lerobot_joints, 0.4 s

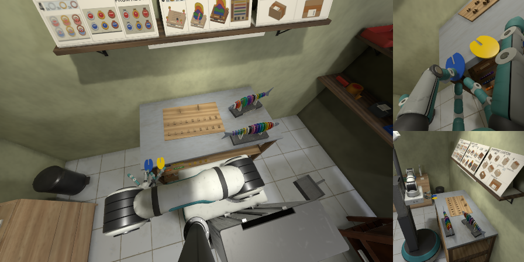R joints -92 75 98 -84 71 -7, 283 429 3, 94 -4 -34, -34 2 -94, 22, tips 0 -19 147, 111 -36 131, 11 15 146, -11 16 147, -112 -36 130. Torso joints 766. Base. Head -14 59. Camera 5 174 896, 50 -13 -86, -24 -97 0
{"j1.pos": -91.7, "j2.pos": 75.0, "j3.pos": 98.2, "j4.pos": -83.5, "j5.pos": 70.9, "j6.pos": -6.7, "grip.pos": 14, "thumb_x.pos": 0.0, "thumb_y.pos": -19.0, "thumb_z.pos": 146.5, "index_x.pos": 111.3, "index_y.pos": -36.1, "index_z.pos": 130.7, "middle_x.pos": 11.5, "middle_y.pos": 15.4, "middle_z.pos": 146.3, "ring_x.pos": -11.2, "ring_y.pos": 15.5, "ring_z.pos": 146.7, "little_x.pos": -112.1, "little_y.pos": -36.2, "little_z.pos": 130.0, "t1.pos": 766.3, "forward.pos": 0.0, "left.pos": 0.0, "turn_left.pos": 0.0, "pan.pos": -13.9, "tilt.pos": 59.2}

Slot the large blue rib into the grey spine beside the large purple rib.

{"j1.pos": -90.5, "j2.pos": 75.1, "j3.pos": 98.3, "j4.pos": -84.9, "j5.pos": 70.7, "j6.pos": -6.6, "grip.pos": 14, "thumb_x.pos": 0.0, "thumb_y.pos": -18.6, "thumb_z.pos": 146.9, "index_x.pos": 113.1, "index_y.pos": -36.4, "index_z.pos": 129.7, "middle_x.pos": 11.4, "middle_y.pos": 15.9, "middle_z.pos": 146.3, "ring_x.pos": -11.5, "ring_y.pos": 16.0, "ring_z.pos": 147.0, "little_x.pos": -113.6, "little_y.pos": -36.7, "little_z.pos": 129.2, "t1.pos": 766.3, "forward.pos": 0.0, "left.pos": 0.0, "turn_left.pos": 0.0, "pan.pos": -13.9, "tilt.pos": 59.1}
